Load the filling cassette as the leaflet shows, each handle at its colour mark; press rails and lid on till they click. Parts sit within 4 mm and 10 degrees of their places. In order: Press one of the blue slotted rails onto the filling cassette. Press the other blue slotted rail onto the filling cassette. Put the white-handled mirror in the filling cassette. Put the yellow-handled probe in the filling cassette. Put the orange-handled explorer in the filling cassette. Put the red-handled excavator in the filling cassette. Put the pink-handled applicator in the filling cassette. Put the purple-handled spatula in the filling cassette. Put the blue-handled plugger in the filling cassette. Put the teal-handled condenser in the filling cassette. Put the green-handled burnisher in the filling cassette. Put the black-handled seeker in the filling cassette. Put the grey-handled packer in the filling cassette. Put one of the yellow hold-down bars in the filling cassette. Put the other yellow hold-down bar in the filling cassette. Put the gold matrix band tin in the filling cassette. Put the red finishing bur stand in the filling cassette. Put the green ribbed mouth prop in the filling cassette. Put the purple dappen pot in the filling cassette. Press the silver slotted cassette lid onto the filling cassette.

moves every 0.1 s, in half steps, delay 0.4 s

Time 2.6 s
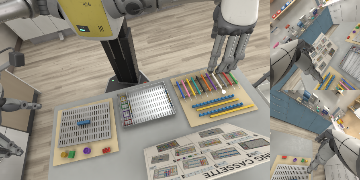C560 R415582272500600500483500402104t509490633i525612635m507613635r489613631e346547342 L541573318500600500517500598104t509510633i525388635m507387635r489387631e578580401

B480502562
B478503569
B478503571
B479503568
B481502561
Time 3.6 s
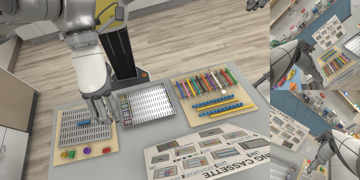C560 R478581294499600500518500402104t509490633i525612635m507613635r489613631e390547335 L581573381499600500482500598104t509510633i525388635m507387635r489387631e586580475

hold
hold
R499494508
hold
hold
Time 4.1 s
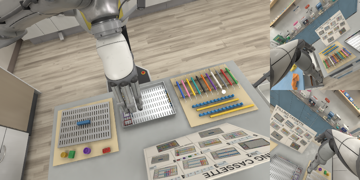C560 R486582297500600500522500403104t509490633i525612635m507613635r489613631e394547335 L583573389500600500477500597104t509510633i525388635m507387635r489387631e585579481

hold
hold
Li498500500m499514500r500505501
Li495500500m498542489r499529498
Li493500500m499559463r499563474
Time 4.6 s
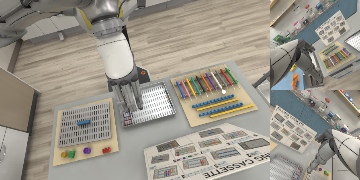C560 R486581298500600500522500403104t509490633i525612635m507613635r489613631e394547335 L584573390500600500478500597104t509510633i525388635m507387635r489387631e585580481

Li494500500m501547448r501561447
Lm502521459r505532448
Lm501505481r502506470
Lr499500490
Lm500500499r500501495
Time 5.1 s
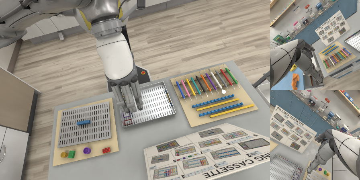C560 R486581298500600500522500403104t509490633i525612635m507613635r489613631e394547335 L584573390500600500478500597079t509510633i519388635m505442610r484439617e585580481

hold
hold
Le504512487
Le506522479
R494498501 L496498501t500497501i499506501e506520477
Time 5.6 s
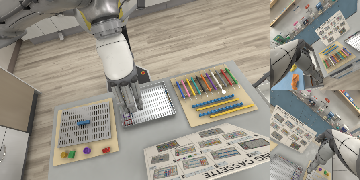C560 R486582298500600500522500403104t509490633i525612635m507613635r489613631e394547335 L584573390500600500478500597074t509510633i517388634m507453580r489456572e585580481

R473498497 L496514489t501493501i499509501e503512485
R444498492 L492530475t502490501i500511501
R414498485 L487548460t502490500i500510500
R397498479 L485558450t501491500i500510500
R393498478 L486564446t501491500i500511500
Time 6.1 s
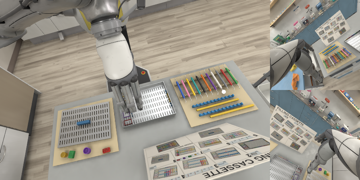C560 R485582298500600500522500403104t509490633i525612635m507613635r489613631e393547335 L584574389500600500478500597070t509509633i516392635m507453580r489457571e586584477

R395498478 L488568445t502490500i500511500
R397498479 L491568447t501491500i500511500
R395498478 L490568445t501491500i500510500
R393498478 L488566445498498498500t501491500i500511500
R393498478 L486566446t501492500i500511500
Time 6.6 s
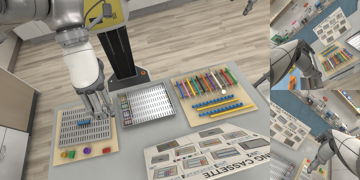C560 R462582293500600500522500403104t509490633i525612635m507613635r489613631e369549334 L581588377500600501478499597046t511493634i516409635m507453580r489457571e586583476

R393498478 L486566444t501493500i500511500
R397498479 L488566443t501492500i500505500
R412498483 L493566446t501491500i500506500e508510452
R433498487e458514515 L493566446496498501500t502489500
R462498494 L490570443t501491498i502511497m500500499r500500499
